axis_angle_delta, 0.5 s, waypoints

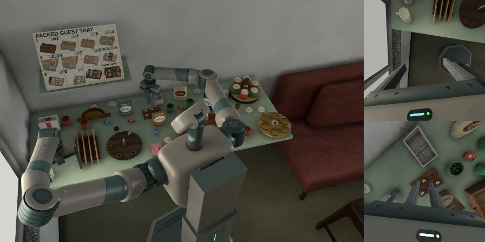R 718 -145 74, -1 0 -100, -87 -50 0, 30. L 345 494 290, 0 0 -100, 0 -100 0, 128. Base. Camera -576 509 1558, 54 -38 -75, -54 -84 4

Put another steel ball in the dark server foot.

right position: 0.2 0.2 -4.6; rotation: -0.10 -0.99 0.04 0.6
left position: -0.1 0.0 0.0; rotation: 0.51 -0.82 0.26 0.1
base: 0.0 0.0 0.0
